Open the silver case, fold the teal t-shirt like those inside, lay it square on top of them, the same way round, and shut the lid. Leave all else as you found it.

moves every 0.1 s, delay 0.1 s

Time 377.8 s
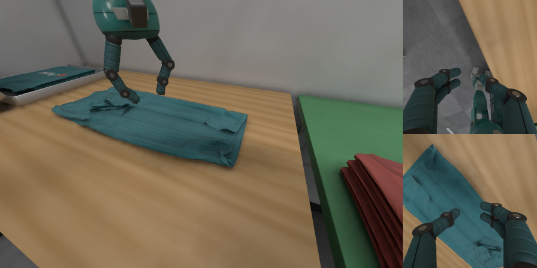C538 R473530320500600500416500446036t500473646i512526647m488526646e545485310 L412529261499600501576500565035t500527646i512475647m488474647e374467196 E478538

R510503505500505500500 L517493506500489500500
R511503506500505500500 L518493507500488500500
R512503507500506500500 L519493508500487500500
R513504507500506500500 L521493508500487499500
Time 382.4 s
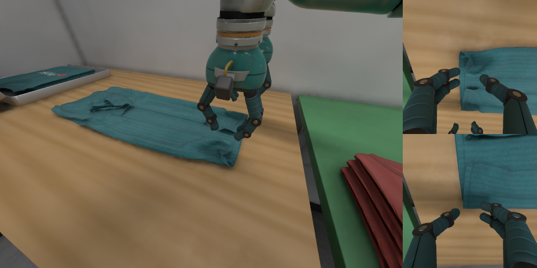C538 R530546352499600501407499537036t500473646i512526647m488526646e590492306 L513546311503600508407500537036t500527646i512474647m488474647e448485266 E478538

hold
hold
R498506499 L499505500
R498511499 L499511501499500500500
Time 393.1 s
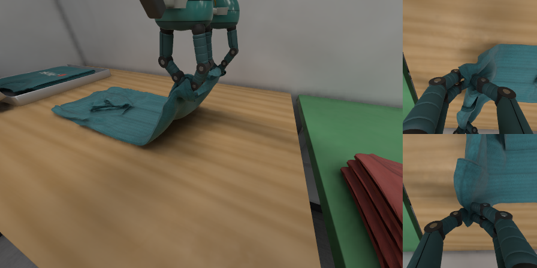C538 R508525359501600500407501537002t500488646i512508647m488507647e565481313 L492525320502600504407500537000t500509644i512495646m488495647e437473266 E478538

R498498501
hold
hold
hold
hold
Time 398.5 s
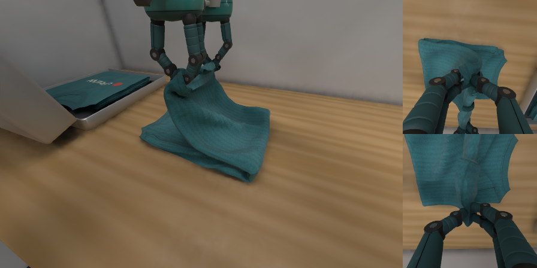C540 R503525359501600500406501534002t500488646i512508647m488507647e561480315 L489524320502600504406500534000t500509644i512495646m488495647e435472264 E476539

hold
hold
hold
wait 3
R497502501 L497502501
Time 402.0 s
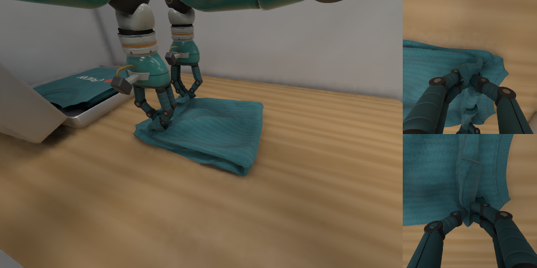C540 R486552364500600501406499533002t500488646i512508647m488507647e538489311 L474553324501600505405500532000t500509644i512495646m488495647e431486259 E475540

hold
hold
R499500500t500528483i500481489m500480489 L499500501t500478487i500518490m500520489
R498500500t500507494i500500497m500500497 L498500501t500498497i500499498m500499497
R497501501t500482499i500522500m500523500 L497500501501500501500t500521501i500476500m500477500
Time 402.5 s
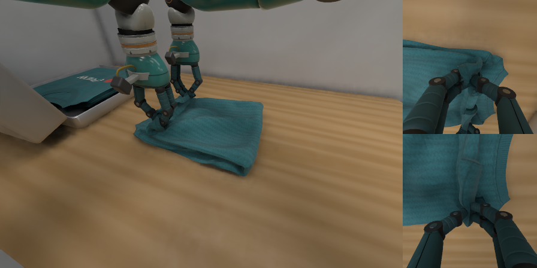C540 R485552365499600501406499533004t500488645i512511646m488509646e537488310 L474553324501600505405500532000t500510643i512493646m488494646e431486259 E475540

R497501501501499500500t500472500i500529501m500529501 L496500501t500530502i500473501m500471500
R497500501t500470501i500529501m500530501 L497501501t500530502i500470501m500470501
R498500501501500501500t500484500i500515500m500516500 L497500501t500516501i500483500
R497500501t500495500 L497500501t500505500m500491500
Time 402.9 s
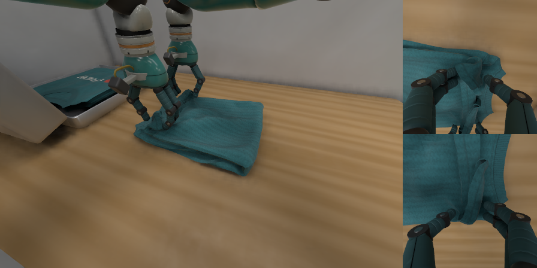C540 R484552365499600502405498532060t500460645i512538647m488537647e536488310 L472553324501600506405499532058t500539646i512465647m488465647e431486259 E475540

R497501501m500501500 L497500502501500501500m500497500
R496500501501500500500t500501500i500499500 L497501502
R497500501 L497500501
R497500501501500500500 L497500501
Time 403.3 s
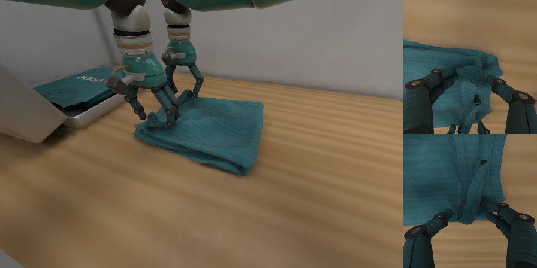C540 R483553365499600503405498532061t500460645i512538647m488538647e535488310 L471553325500600507405497532061t500540646i512462646m488462647e430486259 E475540

R497501501501500501500 L498500501500500501500
R497501501 L497500501
R498500501501500500500 L497500501
R497500501501500500500 L497500501501500500500
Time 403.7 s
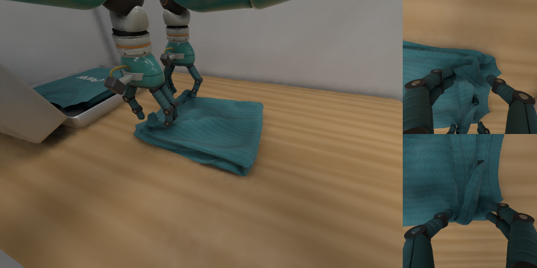C540 R481553366498600504405497532060t500461645i512538647m488538647e534488309 L470553325499600507405497532061t500540646i512462646m488462647e430486259 E475540

R497500501 L497500501
R497500501501500501500 L497501501501501501500
R497500501 L497501501
R498501501501500500500 L498500501500500501500
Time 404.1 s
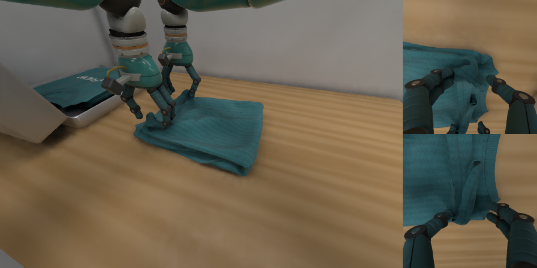C540 R480553366497600505405495532060t500461645i512538647m488538647e533488309 L469553326498600508406495533061t500540646i512462646m488462647e429486258 E475540

R497500501 L497500501
hold
hold
hold
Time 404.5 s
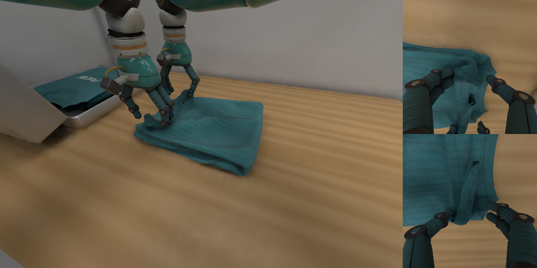C540 R479553366497600506405495532060t500461645i512538647m488538647e532488309 L468553326497600508406495533061t500540646i512462646m488462647e429486259 E475540

hold
hold
hold
L501499499
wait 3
R498500501501500502500 L497500502502500501500
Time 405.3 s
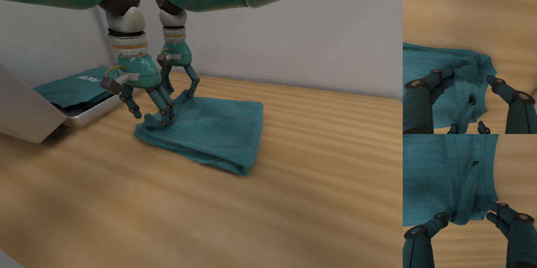C540 R479553366497600506405495532060t500461645i512538647m488538647e532488309 L468553326497600508406495533061t500540646i512462646m488462647e429486259 E475540

R495500502503500503500 L494500503503500502500
R493500502504500503500 L491500502503500503500
R492499502504500503500 L490499502503500504500
R491499503504501504500 L489499503504500505500
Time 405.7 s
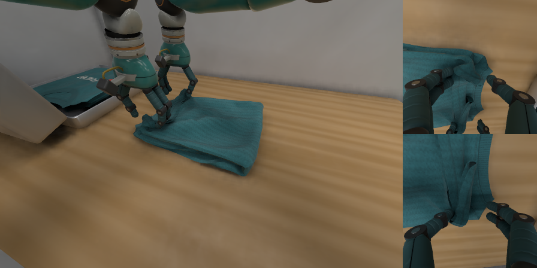C540 R476553367492599512406489532060t500461645i512538647m488538647e535489309 L464553327492599513406488532061t500540646i512462646m488462647e427485258 E475540

R491499504505501504500 L490499504504501505500
R490499504505500505500 L489499504504501504500
R489499504505500505500 L487498505505500505500
R488498504506501505500 L486498504505500506500
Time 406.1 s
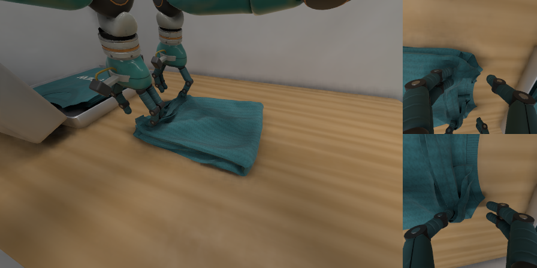C540 R472552369486597518407481532060t500461645i512538647m488538647e536491309 L459552329486597519407481532061t500540646i512462646m488462647e425484257 E475540

R487498504506501505500 L485498505505500506500
R486498504506501506500 L484498505505501506500
R486498505506501506500 L485498505505501506500
R489498504505501505500 L489497504504501505500
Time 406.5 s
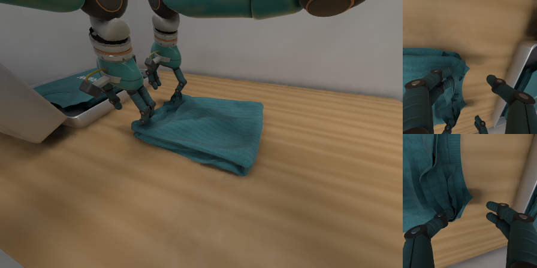C540 R466551371479594527410471531060t500461645i512538647m488538647e537492309 L453551331478594526410470531061t500540646i512462646m488462647e422483256 E475540

R492496502505500505500 L493496503504501504500
R496493501504500504500 L497493502503500504500
R499491501502501503500 L499489502502500503500
R499487500502500503500e509495504 L500486502501500502500
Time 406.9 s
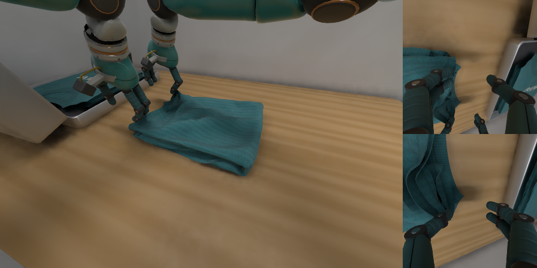C540 R464548372473591532412463530060t500461645i512538647m488538647e540493310 L451547332472591531412463530061t500540646i512462646m488462647e421481256 E475540

R499485499e510493505 L499485502501500502500
R499482499501500502500e508494504 L500483502501500502500
R500484499501501502500e507496503 L501484502501500502500
R500483500 L500483502
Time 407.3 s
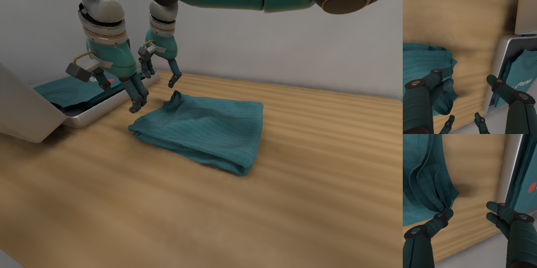C540 R464540371470589534413460530060t500461645i512538647m488538647e544491312 L451540333470590532413460530061t500540646i512462646m488462647e421477257 E475540

R500486499501500501500 L500487500501500501500
R500492499500500501500 L500493500
hold
L500500501
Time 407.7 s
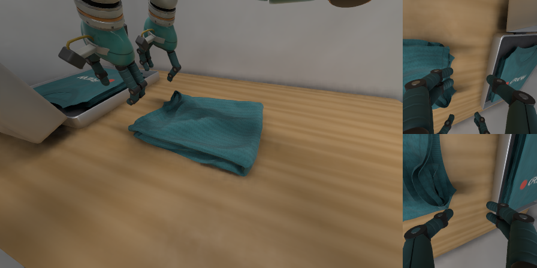C540 R464538371470589534414459530060t500461645i512538647m488538647e545490312 L450538333469589533413459529061t500540646i512462646m488462647e421475257 E475540

hold
L500499499
R503500499500500499500 L501495492499502500500
R506500497500500498500 L503491485498504499500
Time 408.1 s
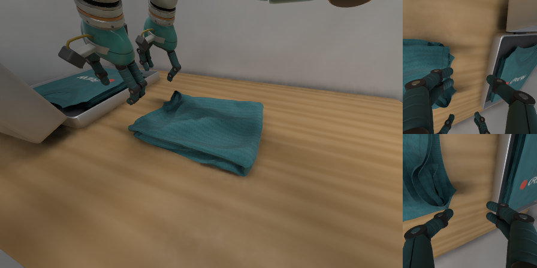C540 R465538371471589534413460530060t500461645i512538647m488538647e545490312 L451536331470590533414460531061t500540646i512462646m488462647e420474256 E475540

R508500496501500497500 L504487480497505498500
R509500495501501496500 L504486477497506498500
R511500495500501496500 L503486475497506498500
R511500495500501496500 L502487473496506498500
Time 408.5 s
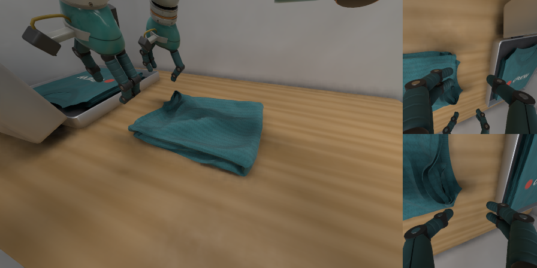C540 R468538369475590535412464530060t500461645i512538647m488538647e548490313 L452531322475591532416463539061t500540646i512462646m488462647e413471253 E475540

R512501495500501495500 L500489471496507498500
R512501495500500495500 L498492470496507498500
R513501495501500495500 L495497468495507497500
R513501494501501494500 L493500467494507497500
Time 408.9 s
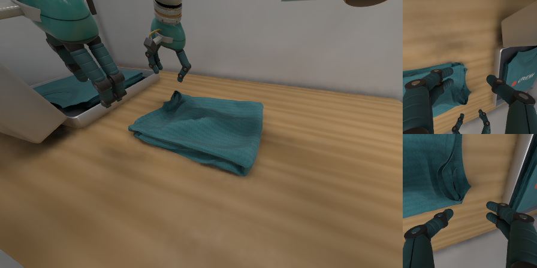C540 R474538366483591536409471530060t500461645i512538647m488538647e552490314 L452528307482594528420470551061t500540646i512462646m488462647e404469246 E475540

R513500494500501494500 L490501465494506498500
R513500494500501494500 L489503463494506498500
R514501493500501494500 L487504461494507498500
R514501493501501494500 L486505461494507498500
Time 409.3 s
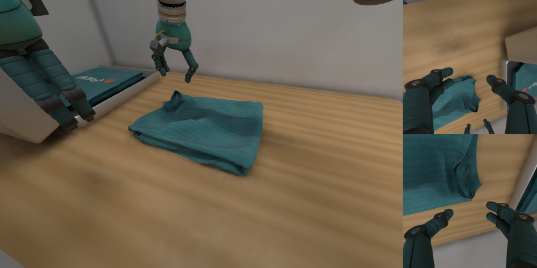C540 R481539364491592537407479531060t500461645i512538647m488538647e554489314 L447529291487597521425477561061t500540646i512462646m488462647e394469236 E475540

R515501494501501493500 L485505461494506498500
R516503493500500493500 L485506461493506497500
R516504492500500493500 L484507461493507497500
R517505493500500493500 L483508461494507498500
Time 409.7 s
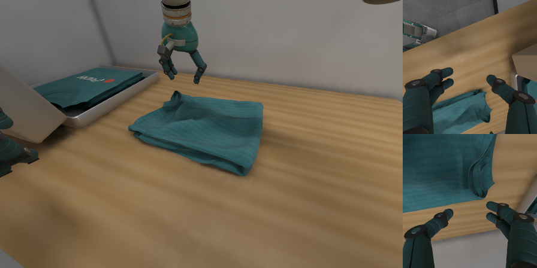C540 R487540361500592538406487531060t500461645i512538647m488538647e557489314 L441531276492599514429485569061t500540646i512462646m488462647e385469223 E475540

R516505493500501493500 L483508463494507498500e484495467
R515506493500501493500 L483508465494507498500e486493467
R513507494500500493500 L482508466495507499500
R512507495500500493500 L481509467497507499500
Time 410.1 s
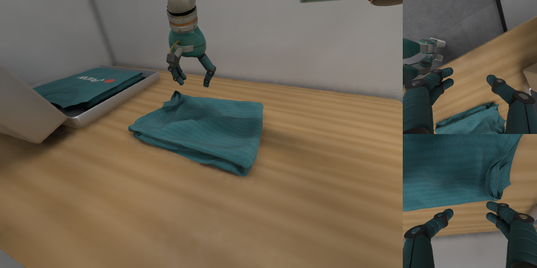C540 R494542359509592538405496532060t500461645i512538647m488538647e559490314 L434535260496600507437492577061t500540646i512462646m488462647e379467208 E475540

R510507496500500494500 L480509469497507499500
R507507496500500494500 L479510471497506500500
R505508497 L478511473498506500500
R504509499500500498500 L478511474498507500500
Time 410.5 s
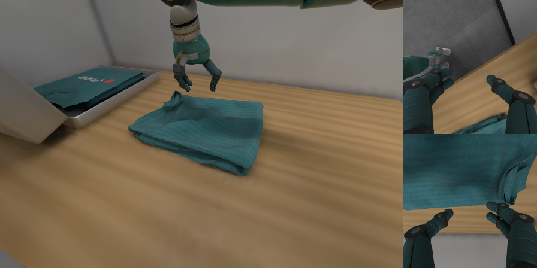C540 R497545357517591539405504532060t500461645i512538647m488538647e559490314 L426539247498600504444495583061t500540646i512462646m488462647e376465192 E475540

R503511499 L478510476498506500500
R502512499500500499500 L479510479498505499500
R502512499 L480510481498505499500
R502512499 L481510482498505500500
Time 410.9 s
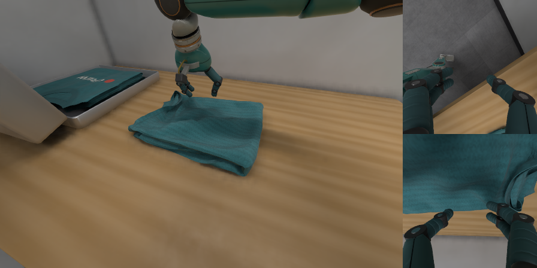C540 R499550357518590539405505532060t500461645i512538647m488538647e559493313 L417544238499600502452498588061t500540646i512462646m488462647e376462179 E475540

R501511500 L483509484498504500500
R500509500 L486507487499504500500
R500506500 L492504492
hold
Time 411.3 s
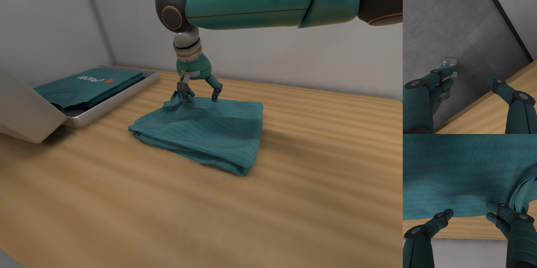C540 R499554357518590539405505532060t500461645i512538647m488538647e559495313 L411547232500600501457499590061t500540646i512462646m488462647e377459172 E475540

L500500500
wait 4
L500499501
hold
hold
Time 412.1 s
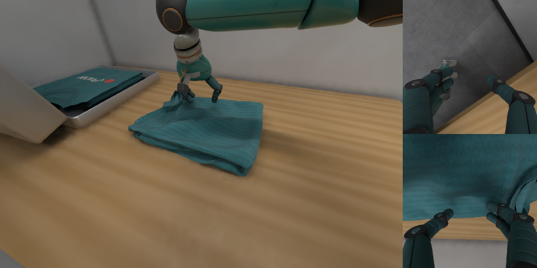C540 R499554357518590539405505532060t500461645i512538647m488538647e559495313 L411546232500600500456499590061t500540646i512462646m488462647e377459172 E475540

hold
R496500501
R492500503
R489500504
R488501504
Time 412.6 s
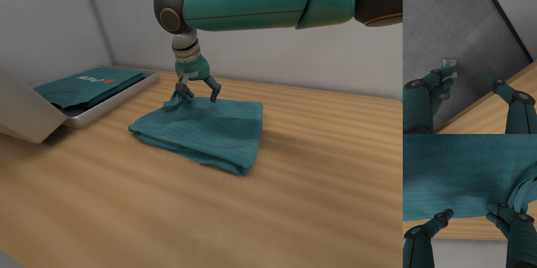C540 R497554357518590539405505532060t500461645i512538647m488538647e556495313 L411546232499600500456499590061t500540646i512462646m488462647e377459172 E475540

R486501505
R485501505500500500500
R484501505
R484501506
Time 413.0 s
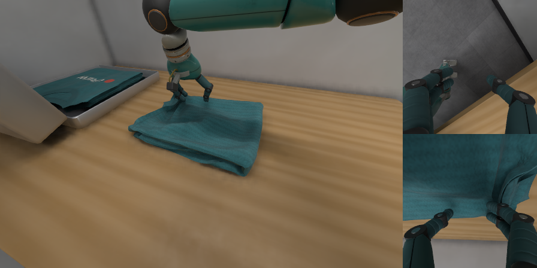C540 R491555359518591538406505532060t500461645i512538647m488538647e549494312 L411546232499600500456499590061t500540646i512462646m488462647e377459172 E475540

R482500506500500500500
R482501506
R481501507
R481501508
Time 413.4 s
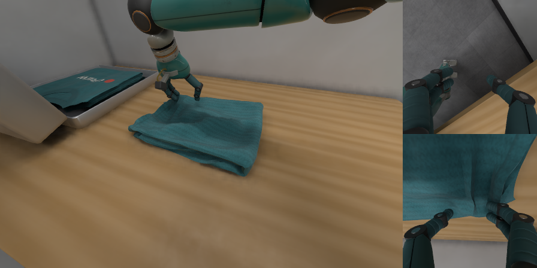C540 R483555362518591538406505533060t500461645i512538647m488538647e539493309 L411546232499600500456499590061t500540646i512462646m488462647e377459172 E475540

R481500507
R483499505
R485494503
R488488502
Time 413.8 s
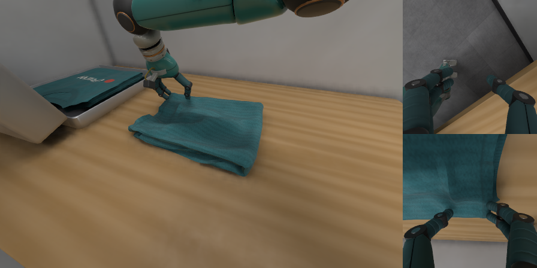C540 R475555365518591538406505533060t500461645i512538647m488538647e528491305 L411546232499600500456499590061t500540646i512462646m488462647e377459172 E475540

R494484501500500501500
R499484499499500502500
R503485498499501503500
R504486497499501503500e515493510
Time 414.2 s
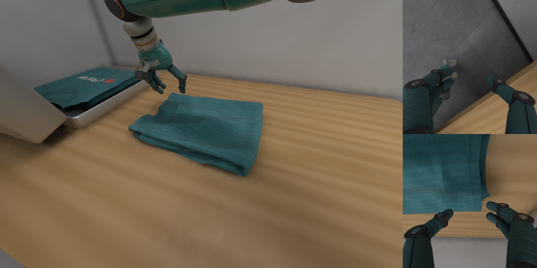C540 R473548365516591538405504532060t500461645i512538647m488538647e529488307 L411546232500600500456499590061t500540646i512462646m488462647e377459172 E475540

R507488496499500502500
R508489495498500502500
R509490495498500502500
R508491496499500502500
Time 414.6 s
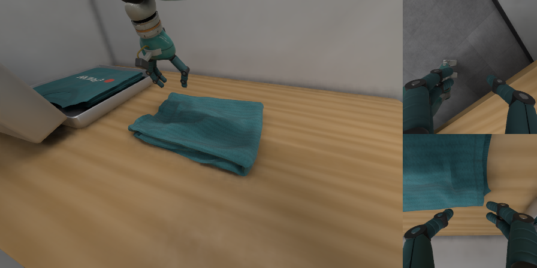C540 R476543363513592536406501533060t500461645i512538647m488538647e537486311 L411546232500600500456499590061t500540646i512462646m488462647e377459172 E475540

R505495497
R502499499
hold
hold
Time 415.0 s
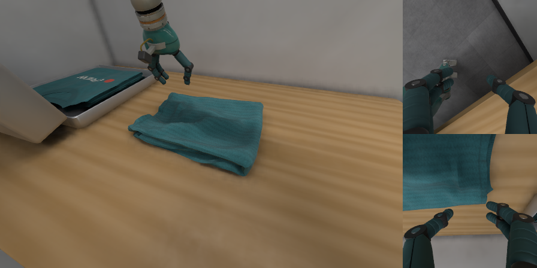C540 R478541362512593535406500533060t500461645i512538647m488538647e539486312 L411546232500600500456499590061t500540646i512462646m488462647e377459172 E475540

R508498495499500501500t500504500i500496500m500496500
R515496491497500503500t500505500i500495500m500495500
R521495488496500504500t500505500i500495500m500495500
R523495485496500505500t500501500i500499500m500499500
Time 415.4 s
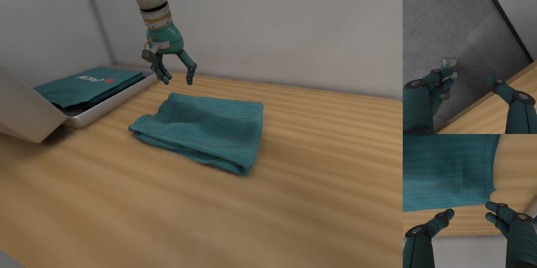C540 R483540358509594532405498533052t500465645i512534647m488534647e548487314 L411546232500600501456499590061t500540646i512462646m488462647e377459172 E475540

R526496484495500505500t500508499i500493499m500493499
R528496483494500505500t500503500i500498500m500497500
R531497481494500506500t500509499i500493499m500493499
R532498480494500506500t500499500i500501500m500501500
